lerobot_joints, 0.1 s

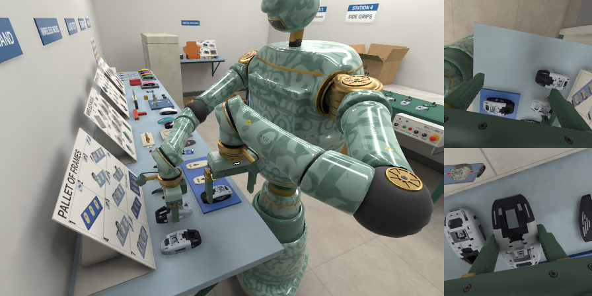R joints 68 -6 -76 58 91 -107 99, 495 61 46, 1 0 -100, -7 -100 0, 57. L joints 83 53 -77 130 125 -119 24, 366 203 200, 0 0 -100, 100 -5 0, 103. Torso joints 341. Base. Camera 564 584 583, -35 -79 -51, -92 40 2
{"right_j1.pos": 68.0, "right_j2.pos": -6.0, "right_j3.pos": -76.3, "right_j4.pos": 58.5, "right_j5.pos": 90.7, "right_j6.pos": -106.7, "right_j7.pos": 99.4, "right_grip.pos": 52, "left_j1.pos": 82.8, "left_j2.pos": 53.0, "left_j3.pos": -77.0, "left_j4.pos": 130.3, "left_j5.pos": 125.3, "left_j6.pos": -119.5, "left_j7.pos": 23.7, "left_grip.pos": 93, "t1.pos": 341.3, "forward.pos": 0.0, "left.pos": 0.0, "turn_left.pos": 0.0}

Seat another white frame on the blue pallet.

{"right_j1.pos": 69.0, "right_j2.pos": -2.3, "right_j3.pos": -76.2, "right_j4.pos": 67.0, "right_j5.pos": 94.6, "right_j6.pos": -111.4, "right_j7.pos": 105.5, "right_grip.pos": 48, "left_j1.pos": 82.9, "left_j2.pos": 52.9, "left_j3.pos": -77.0, "left_j4.pos": 130.3, "left_j5.pos": 125.3, "left_j6.pos": -119.5, "left_j7.pos": 23.7, "left_grip.pos": 93, "t1.pos": 341.4, "forward.pos": 0.2, "left.pos": 0.0, "turn_left.pos": 0.0}
